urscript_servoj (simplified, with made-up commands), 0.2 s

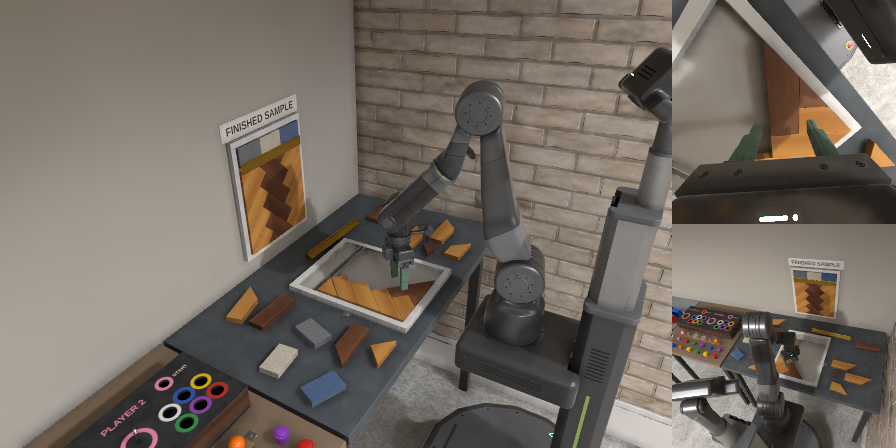R joints -13 24 114 5 43 142, 382 22 69, -5 5 -100, -73 67 7, 64. Torso joints 407. Base. Camera -152 1126 946, 49 -72 -49, -84 -54 -5
servoj([-0.2273, 0.4262, 1.9974, 0.0898, 0.7566, 2.4742])
rq_move(107)
set_torso([0.407])
set_base([0.000, 0.000, 0.0000])

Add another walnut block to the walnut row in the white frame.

servoj([-0.3155, 0.4867, 1.8729, 0.0627, 0.8098, 2.4738])
set_base([0.000, 0.000, -0.0001])
